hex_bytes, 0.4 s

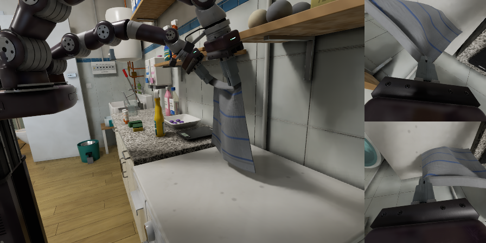R 142 25 552, 34 93 16, -41 0 91, 3. L 103 26 794, 61 76 -21, -34 49 80, 3. Camera 357, -2 24 97, 100 6 0

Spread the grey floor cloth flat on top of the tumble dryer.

7FA8077FD800800800FFF7F880F802800800800F97
